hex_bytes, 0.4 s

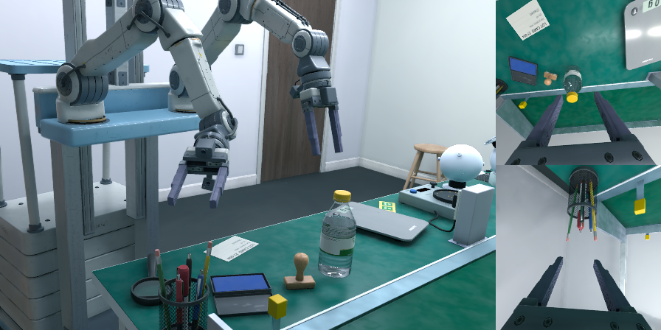R -80 257 719, -10 33 -94, 99 -2 -12, 60. L 192 221 1000, 20 94 -28, 81 0 59, 61. Camera 486, 1 26 97, 100 -5 0

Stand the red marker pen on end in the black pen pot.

done
